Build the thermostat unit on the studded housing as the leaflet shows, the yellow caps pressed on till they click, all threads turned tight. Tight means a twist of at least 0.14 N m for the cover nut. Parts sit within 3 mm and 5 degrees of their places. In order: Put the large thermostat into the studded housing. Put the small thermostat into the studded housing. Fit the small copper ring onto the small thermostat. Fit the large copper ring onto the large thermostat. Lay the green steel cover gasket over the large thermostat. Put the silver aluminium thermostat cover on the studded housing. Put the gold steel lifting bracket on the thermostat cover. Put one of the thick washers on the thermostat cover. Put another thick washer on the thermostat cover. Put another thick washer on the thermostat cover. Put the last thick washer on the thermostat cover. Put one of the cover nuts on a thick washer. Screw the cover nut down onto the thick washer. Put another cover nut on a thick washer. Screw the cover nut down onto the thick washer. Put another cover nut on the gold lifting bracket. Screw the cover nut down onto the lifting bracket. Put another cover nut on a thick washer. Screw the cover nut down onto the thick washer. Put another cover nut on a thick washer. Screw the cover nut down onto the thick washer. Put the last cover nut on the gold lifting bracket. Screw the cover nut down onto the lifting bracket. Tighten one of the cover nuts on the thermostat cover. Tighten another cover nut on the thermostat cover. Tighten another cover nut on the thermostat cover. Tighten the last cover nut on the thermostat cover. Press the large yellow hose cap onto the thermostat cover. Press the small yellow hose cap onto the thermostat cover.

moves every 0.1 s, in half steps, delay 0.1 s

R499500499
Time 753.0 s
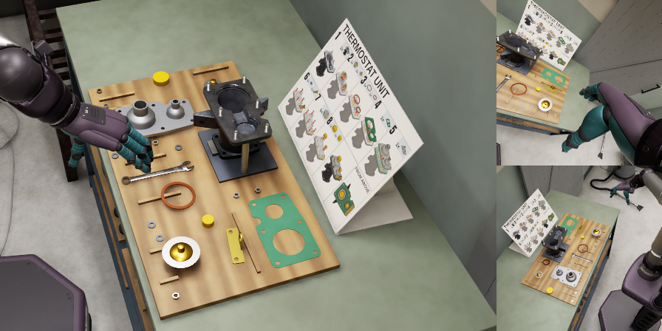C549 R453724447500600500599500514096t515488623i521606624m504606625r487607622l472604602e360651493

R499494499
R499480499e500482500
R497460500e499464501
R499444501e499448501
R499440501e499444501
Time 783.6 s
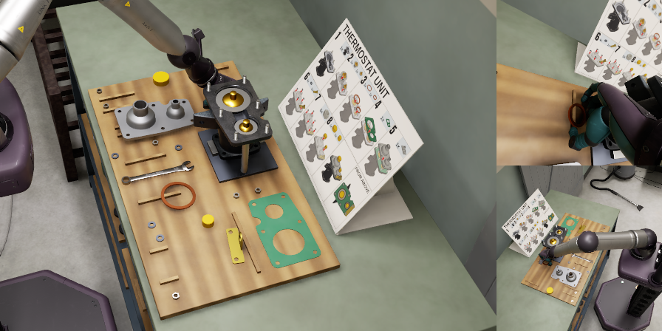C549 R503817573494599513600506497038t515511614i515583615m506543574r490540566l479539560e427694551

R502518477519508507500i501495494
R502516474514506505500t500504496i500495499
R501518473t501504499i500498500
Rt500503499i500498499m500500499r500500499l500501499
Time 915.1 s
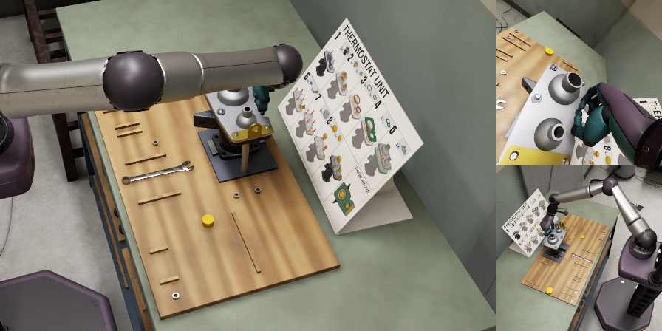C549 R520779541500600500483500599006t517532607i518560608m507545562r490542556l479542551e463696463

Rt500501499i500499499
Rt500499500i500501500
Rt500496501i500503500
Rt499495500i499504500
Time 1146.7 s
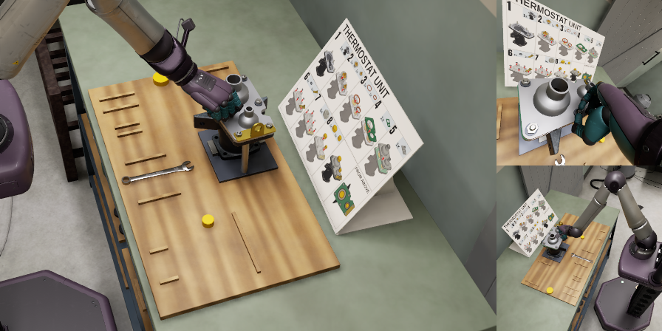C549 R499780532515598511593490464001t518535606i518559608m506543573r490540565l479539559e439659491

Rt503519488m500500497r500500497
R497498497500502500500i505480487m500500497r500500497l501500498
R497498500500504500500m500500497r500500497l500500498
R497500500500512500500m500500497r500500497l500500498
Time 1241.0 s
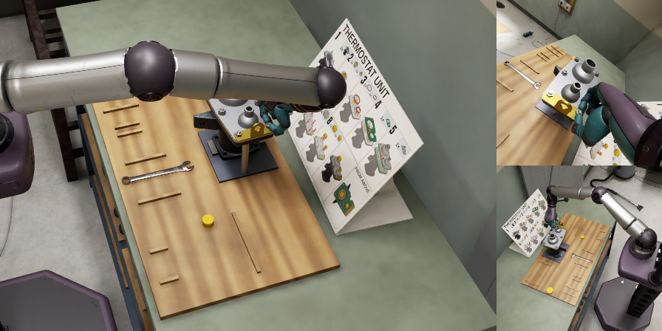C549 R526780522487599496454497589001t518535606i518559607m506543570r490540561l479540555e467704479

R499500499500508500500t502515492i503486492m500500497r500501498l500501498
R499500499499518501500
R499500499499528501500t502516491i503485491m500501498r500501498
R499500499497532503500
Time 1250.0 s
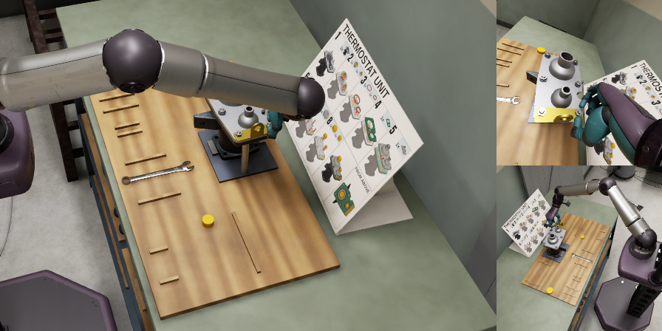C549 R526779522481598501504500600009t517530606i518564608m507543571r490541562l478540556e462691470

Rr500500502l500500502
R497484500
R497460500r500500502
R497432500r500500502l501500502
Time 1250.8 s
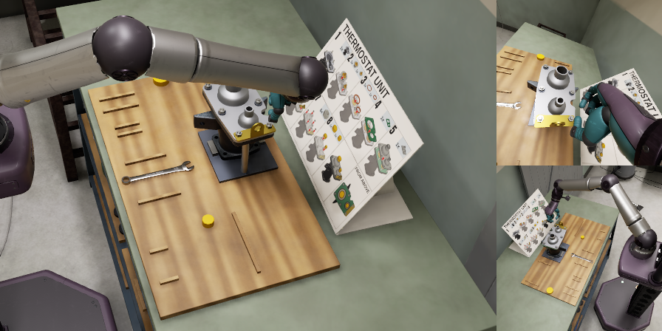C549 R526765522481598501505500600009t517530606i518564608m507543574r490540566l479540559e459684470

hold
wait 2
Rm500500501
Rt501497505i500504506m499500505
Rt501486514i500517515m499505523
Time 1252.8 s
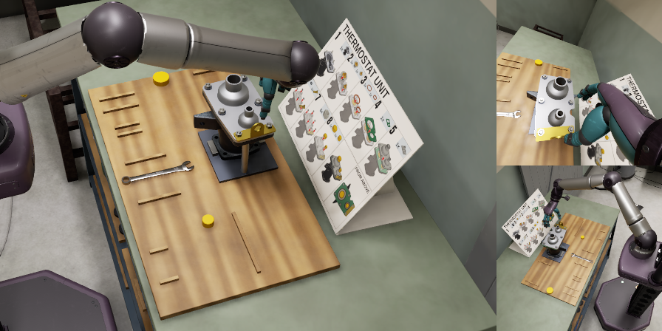C549 R521761528482598502509499600077t515502624i523592625m506596625r490540566l479540559e454676471

R381496629510548471500t500505500i500494500m500489500
R377498631515554467500m500495500
R375500630515560467500t500504500i500498500m500501500
R376504628515564473500t500510500i500497500m500498500r500500498l500500499
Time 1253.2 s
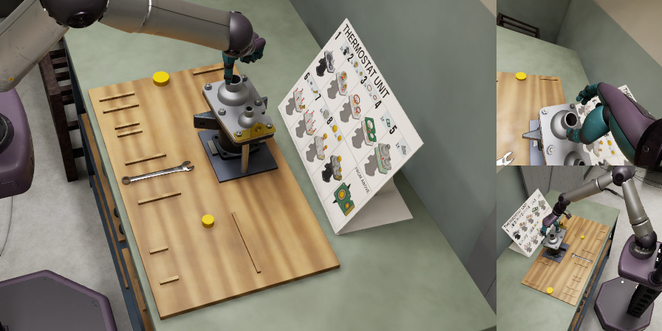C549 R501759553500599511538489592059t515510624i523584625m506584625r490540566l479540559e438658475

R379510628512566481500t499500500i500499500m500498500r500501500l500499500
R388534625508566491500t500498500r500500501e486494616
R397562618504566501500r500500501l500500501e507520641
R414598600498566511500e531552650
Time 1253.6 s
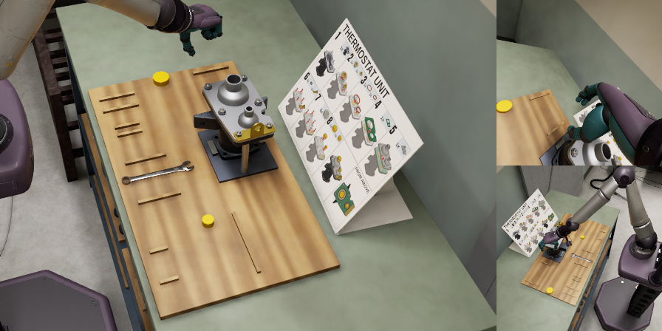C549 R484761572514598515564479574055t515513624i523583625m506583625r490540566l479539559e433654486

R426624587493564519500e543578653
R434640578488560524500e545602650
R437646573487556526500
R438642568488550522500
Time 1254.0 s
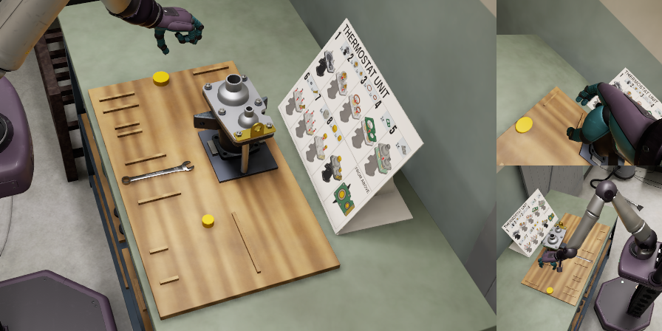C549 R471779588509599509588488546057t515511624i523583625m506583625r490540566l478539560e440665510

R444636563489542514500
R453620552493530507500
R463600539496520502500
R475564523499512499500
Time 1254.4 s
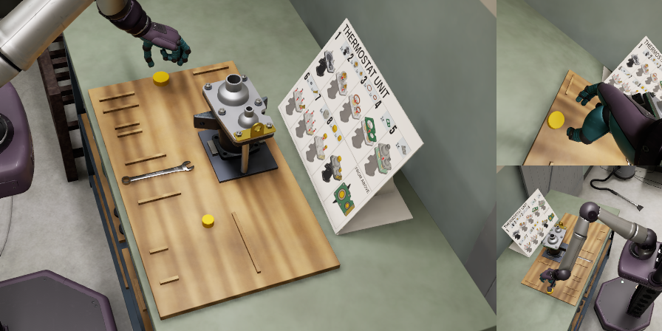C549 R461802599500600501597500523057t515511624i523583625m506583625r490540566l478539560e443685531

R488532510
hold
hold
hold
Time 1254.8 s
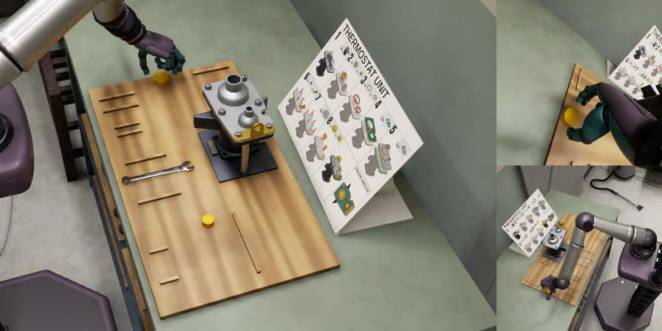C549 R459811603500600500598500518057t515511624i523583625m506583625r490540566l478539560e442692537

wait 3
R500498497
hold
hold
R498512496501500501500
R498526496
R500534494
R500532497
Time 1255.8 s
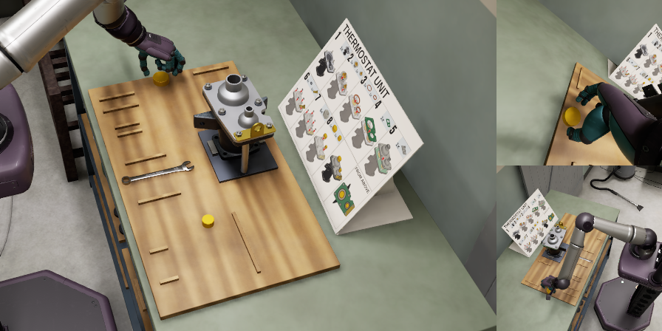C549 R459813602500600500598500518057t515511624i523583625m506583625r490540566l478539560e442695538

hold
R497510497
hold
Rt500506500i500494500m500494500
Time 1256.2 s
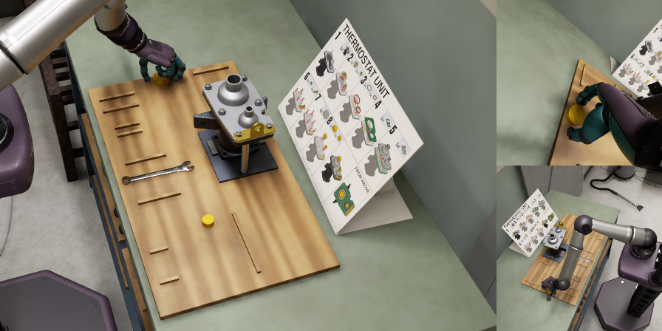C549 R459817602500600500598500518057t515511624i523583625m506583625r490540566l478539560e443696539

R500498497t500512500i500488500m500488500
Rt500512500i500488500m500488500
Rt500504500i500499500m500499500r500500499l501500499
Rt500507499i500499500m500499499r500500497l501500497
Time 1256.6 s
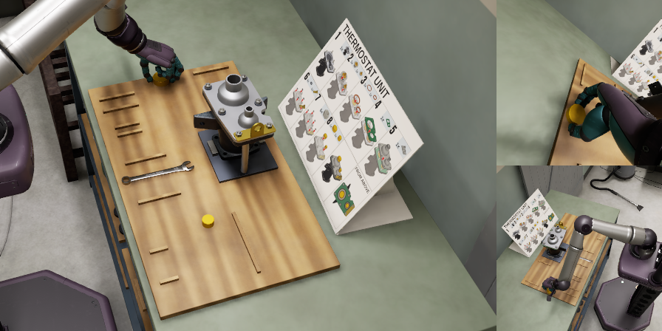C549 R459817602500600500598500518039t515520624i523573625m506573625r490540566l478539560e443697539

hold
Rt500507499i500495499m500496499r500500497l501500497
R499498499t501507499i500494499m500495499r500500497l501500497
Rr500500497
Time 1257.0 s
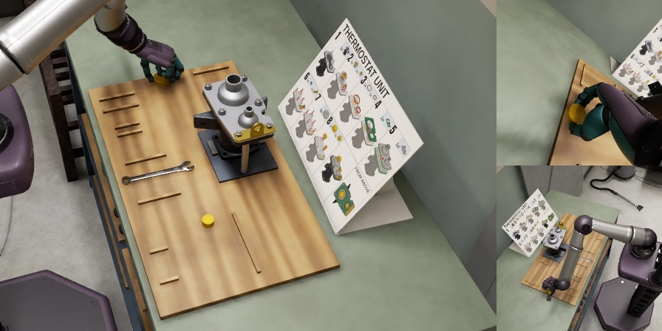C549 R459817602500600500598500518038t515522624i524574625m506574625r490540563l479539557e443697539

Rr500500497l500500498
Rr500500497l500500498
Rl500500498
hold
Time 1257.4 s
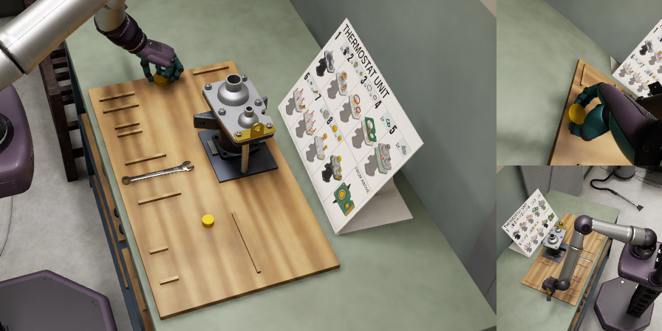C549 R459817602500600500598500518037t515521624i524573625m506573625r490540559l479539553e443697539

Rr500501498l500501498
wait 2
R504474493r499501499l500501499
R509446484
R523414470
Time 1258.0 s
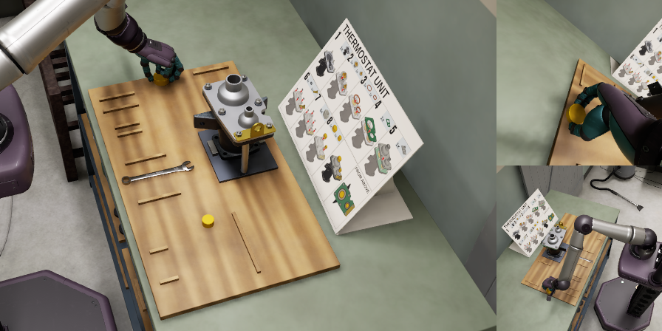C549 R459814602500600500598500518037t515521624i524573625m506573625r490541557l478541551e443694538

R535392454r500502499l500501500
R549374439
R560360427
R564354420
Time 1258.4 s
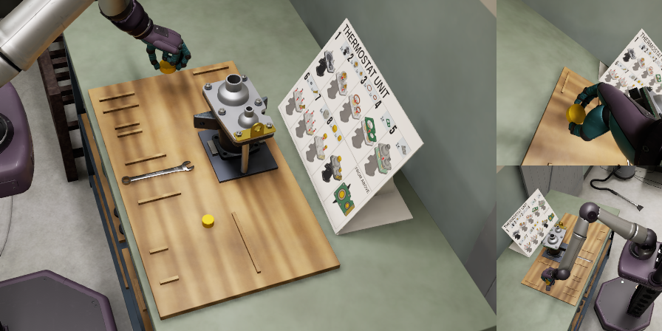C549 R465798595500600501598500518037t515521624i524573625m506573625r490543556l478542551e443683529

R566350419
R567350417e471408379
R570352414
R578368406
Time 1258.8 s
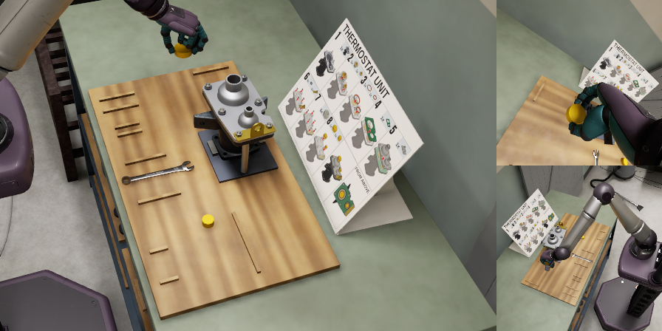C549 R476773582500600501598500518037t515521624i524573625m506573625r490543556l478542551e439665510

R587388393
R600424380
R607456372
R601486378
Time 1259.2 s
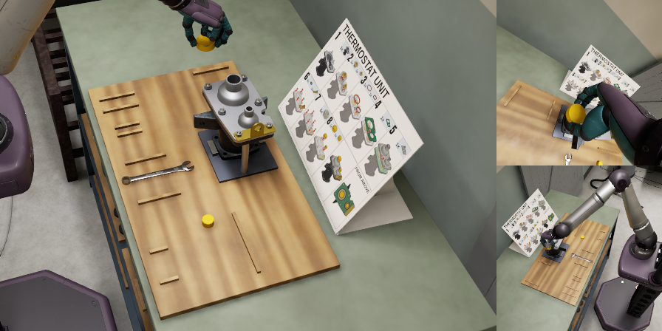C549 R493756561500600500598500518037t515521624i524573625m506573625r490543556l478542551e433654488

R587502393
R559522426
R533536457
R512532481
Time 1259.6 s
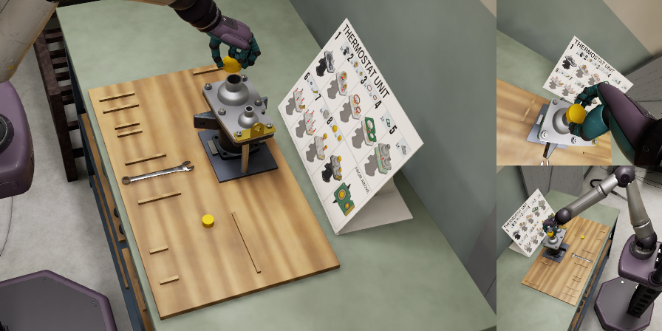C549 R505758547499600501598500518037t515521624i524573625m506573625r490543556l478542551e435656480

hold
R499504499499500499500
hold
hold
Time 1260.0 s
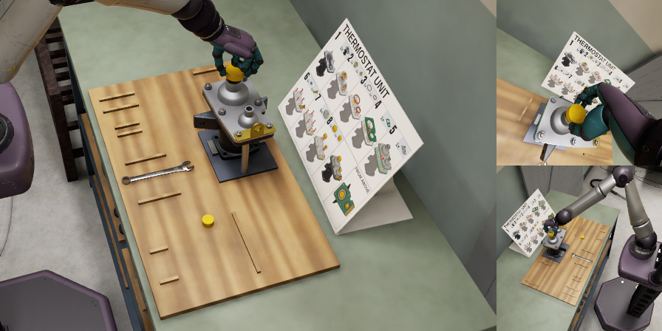C549 R506760547500600500598500518037t515521624i524573625m506573625r490543556l478542551e436657481

hold
R497506497
R494512497
R494514497
R494510497
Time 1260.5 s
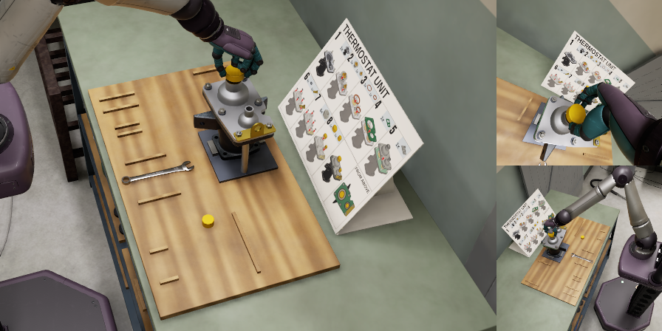C549 R505762546500600500598500518037t515521624i524573625m506573625r490543556l478542551e437657481

R497508497
R497506497
R500508497
R500508497t501508499i498495500m500497500
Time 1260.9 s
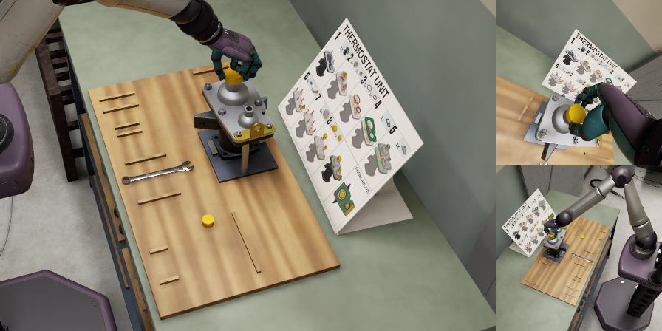C549 R505763546500600500598500518037t515521624i524573625m506573625r490543556l478542551e437657481

R500508497
R499506499
hold
hold
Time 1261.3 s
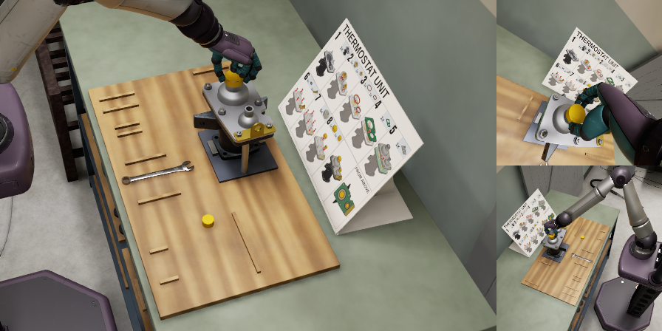C549 R505765546500600500598500518037t516521624i523573626m506573626r490543556l478542551e438658482

hold
Rt500506499i500496499m500498499
Rt500502500i500499500m500499500
Rt500499500i500501500m500501500
Rt500497500i500503500m500503500
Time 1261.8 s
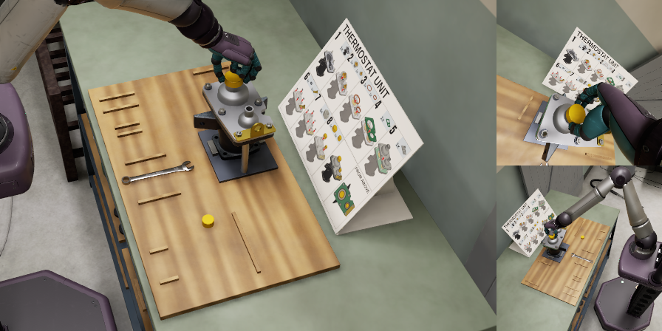C549 R505765546500600500598500518038t516521624i523573626m506573625r490543556l478542551e438658482

Rt500495500i500505500m500505500
Rt500494500i500506500m500506500r500498504l501498503
Rt500496500i500504500m500504500r500499504l500499503
Ri500501500r500498507l501498505
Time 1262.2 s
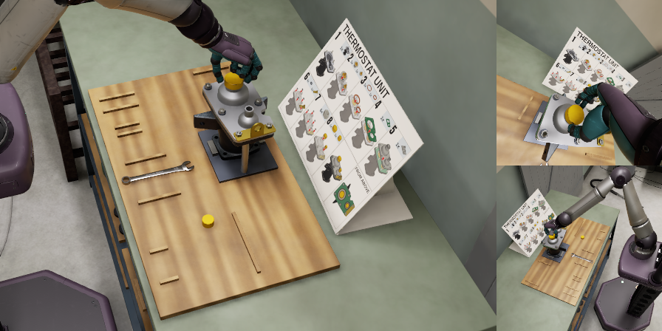C549 R505765546500600500598500518049t515515625i523579626m506579626r490542558l478541552e438658482

Rl500499503
Rr500500504
Rr500500502l500500502
R499490499r500500502
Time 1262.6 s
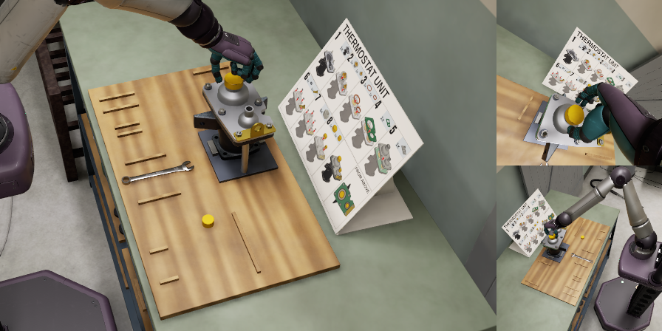C549 R505765546500600500598500518051t515514624i523580626m506580626r490541564l478540556e438658482

R497482497501500499500
R497474497r500500502l500500502
R496472496t500506500i501494500m500494500l501499502
R497478497t500512500i501488500m500488500
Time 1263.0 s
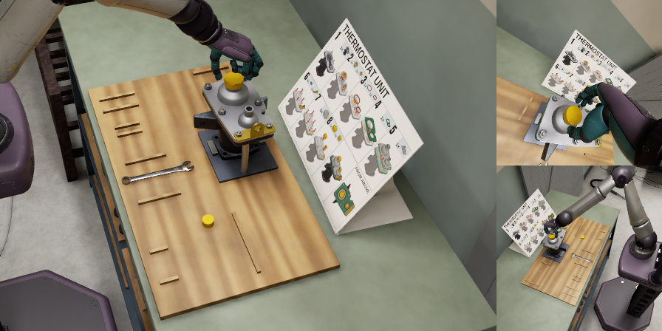C549 R505762546500600500598500518051t515514624i523579626m506580626r490541566l478540558e437657481

Rt500512500i500487500m500488500
Rt500511500i500487500m500487500
Rt500509500m500494500
Rt500503500m500495500
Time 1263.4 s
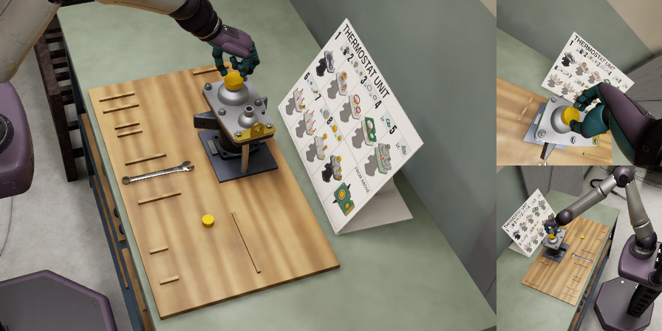C549 R505760546500600500598500518019t515529625i524563626m506564626r490541566l479539560e436656481

Ri500498499m500499499
Rt500503499i499497499m500496499r500500499l500500499
Rt500502500i500500499m500499500l500501500
Ri500501500
R499500499l500500501
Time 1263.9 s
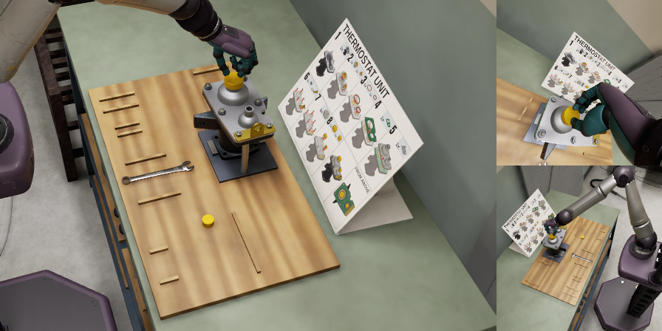C549 R505760546500600500598500518014t516532624i523560625m506561625r490541566l479539559e436656481

hold
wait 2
R499504499
R497508497
R497512497499500501500
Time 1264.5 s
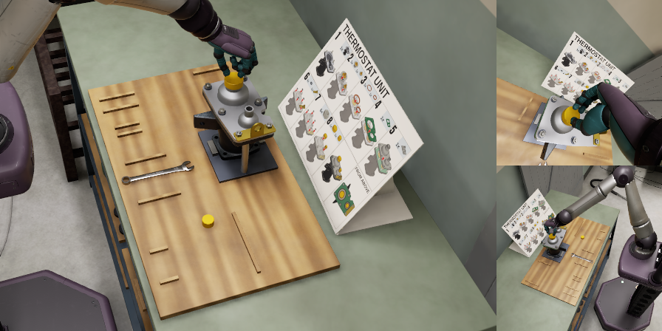C549 R505761546500600500598500518015t516532625i524561625m506561625r490541566l479539560e436656481

R499512499
R499510499
R499510499
R497510497
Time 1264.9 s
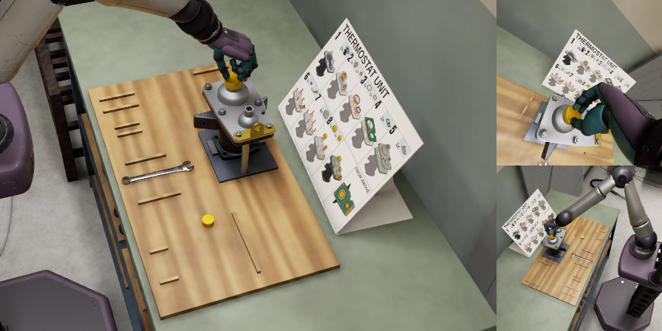C549 R505763546500600500598500518014t515532625i524561625m506561625r490541566l479539560e437657481

R497514497
Rt499500500
Rt499501500
hold
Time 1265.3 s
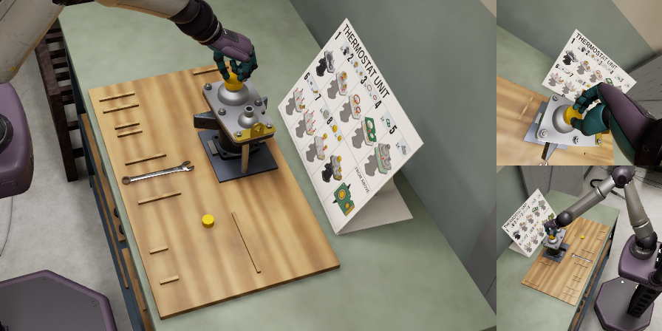C549 R505763547500600500598500518014t515532625i524561625m506561625r490541566l479539560e437657482

hold
R495484479500500500500t500488500i500514501m501514500
R490462455499500499500t500483499i501518500m501518499
R485456411493500496500t500483499i500519499m501516499
R474464376484500493500t500494500i500506499m500504500
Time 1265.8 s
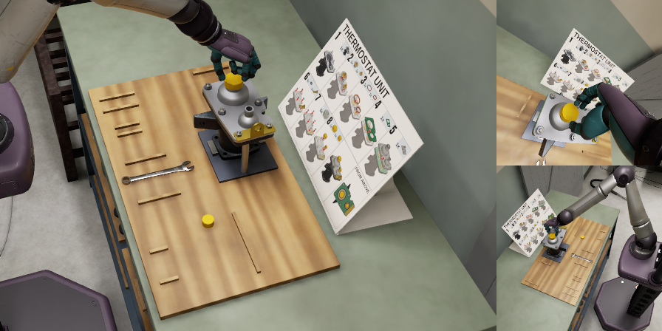C549 R504759541500600499598500518044t515518624i524577625m507577625r490541566l479539560e433654478

R470484348474500489500t500501500i500498500
R468500338467500488500m499497501
R470528345470500488500t500502500
R472560355477500492500
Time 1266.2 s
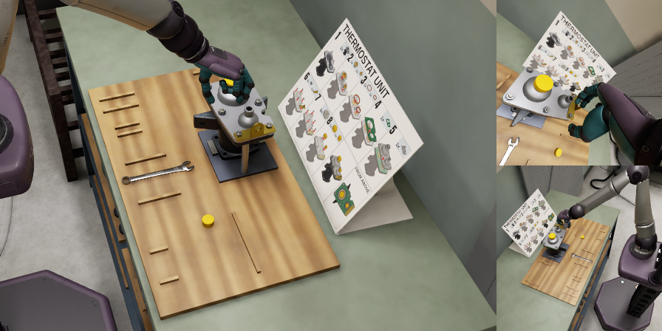C549 R499758515507598483598496518042t515519624i524576625m506576625r490541566l479539560e420647474

R477600379493500499500
R482630403507500504500e579554431
R485650423521500509500e603590385
R488658434530500512500e603622344
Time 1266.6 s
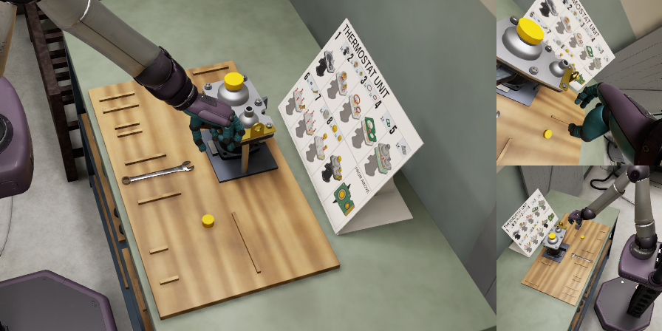C549 R496777497506598483598497518042t515519624i524575625m506575626r490540566l479539560e429653465

R490654438531500510500
R490644444527500509500
R492626454
R492604468510498501500
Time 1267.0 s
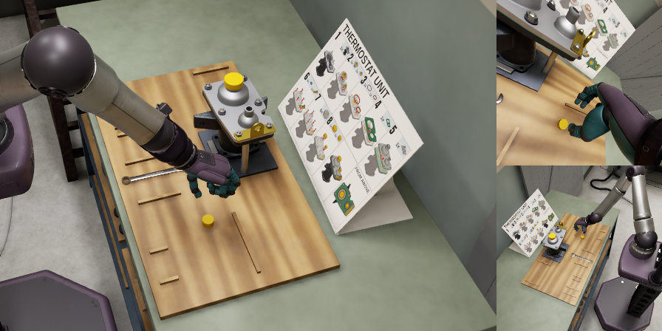C549 R495799489500600498598500518042t515519624i524575625m506575626r490540566l479539560e440671445

R495568482e518582446
R497534492501500499500e509544473
Re502516489
hold
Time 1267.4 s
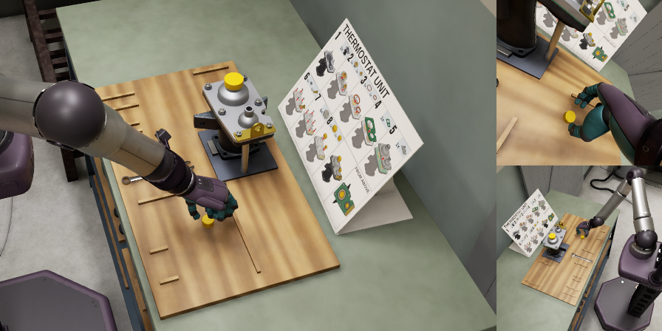C549 R494811486500600500598500518042t515519624i524575625m506575626r490540566l479539560e444686434

hold
hold
R494514503
R492528506
R492536506
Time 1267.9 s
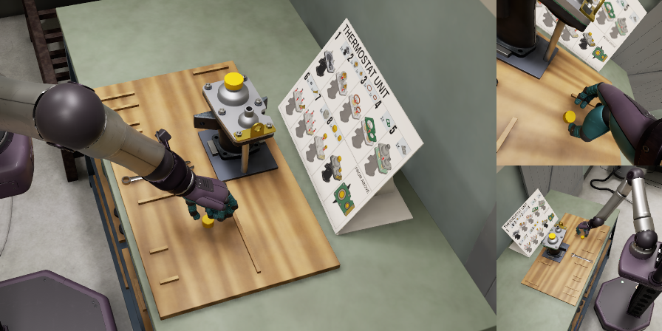C549 R494812486500600500598500518042t515519624i524575625m506575626r490540566l479539560e445689433

R493532504
R496522502
hold
R499502499
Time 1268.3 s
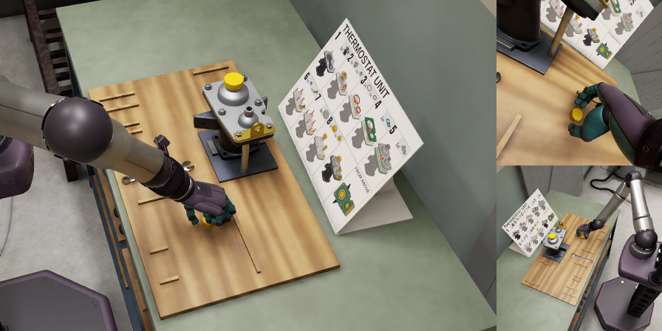C549 R493817487500600500598500518042t515519624i524575625m506575626r490540566l479539560e446693432

Rt500505500i500494500m500494500
Rt500511500i500488500m500488500
Rt500511500i500488500m500488500
Rt500509500i500495500m500494500
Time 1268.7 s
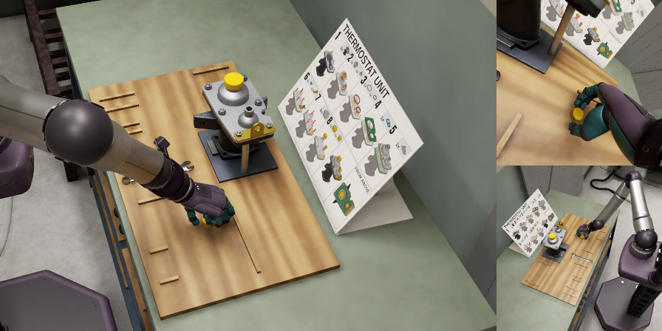C549 R493817487500600500598500518027t515525624i524567625m506567626r490540566l479539560e446693432

Rt500499500i499499500
Rt500503499i499498499m500497498l500500499
Rt500507498i499495499m500495498r500500497l501500497
Ri500496499m500496498
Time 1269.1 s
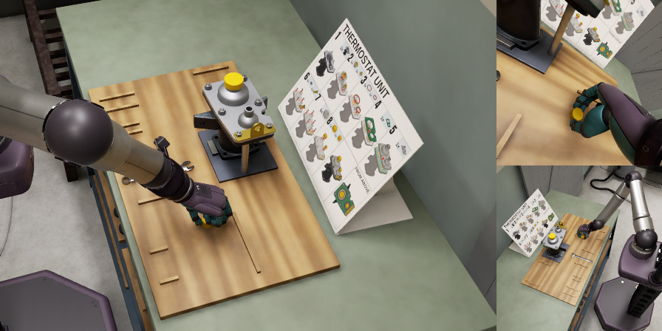C549 R493817487500600500598500518023t515527624i524565625m506565626r490540566l479539560e446693432

Rt501509498i500496499m500496499r500500497
Rm500495499r500500497l501500497
hold
Ri499496499r500500497
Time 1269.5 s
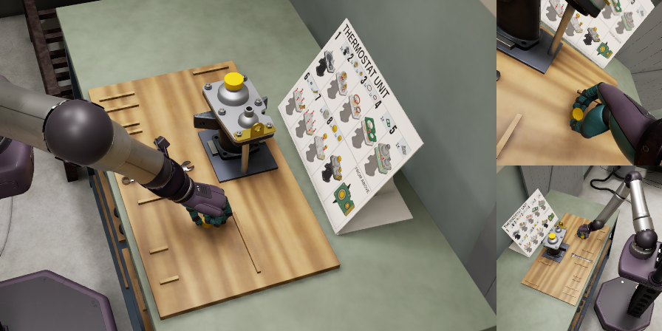C549 R493817487500600500598500518021t515528624i524563625m506564626r490540562l479539556e446693432

Rr500500497l500500498
hold
hold
Rr500501498l500501498
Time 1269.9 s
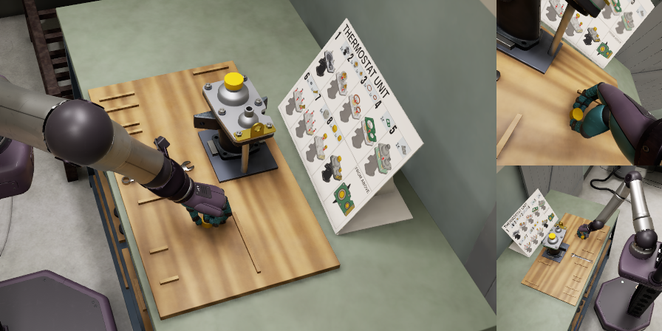C549 R493817487500600500598500518021t515528624i524563625m506563626r491541558l479540552e446693432

hold
hold
Rt500509498r499501499l500501499
hold
R497500503
Rr500502499l500501500
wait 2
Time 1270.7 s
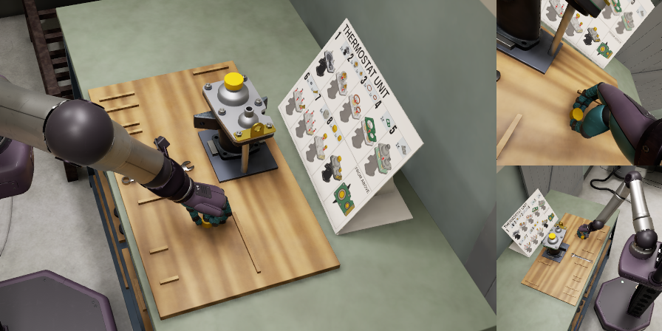C549 R493817487500600500598500518021t515528624i524563625m506563626r490542556l478541551e447693432

R499476504
R502452510
R509418520504500501500e475418532
R514396529511500505500e463400542
